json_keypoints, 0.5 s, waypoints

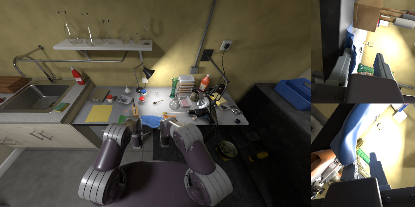R 540 -60 856, 97 0 -22, 13 81 57, 25. L 535 145 846, 99 0 -17, 17 0 99, 44. Base. Head 0 48. Camera 22 17 1684, 67 -1 -74, 0 -100 1
{"right": {"points": [422.8, -60.7, 883.1, 536.9, -78.3, 843.4, 542.7, -42.3, 869.0]}, "left": {"points": [416.9, 144.7, 866.4, 540.6, 144.5, 877.5, 529.8, 144.7, 814.7]}, "base": [0.0, 0.0, 0.000], "head": [-0.002, 0.838]}

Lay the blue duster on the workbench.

{"right": {"points": [428.8, -87.5, 904.4, 541.3, -103.9, 860.1, 546.6, -65.1, 881.6]}, "left": {"points": [411.6, 146.7, 863.8, 534.9, 146.5, 874.4, 525.1, 146.6, 814.5]}, "base": [0.2, 0.1, 0.000]}
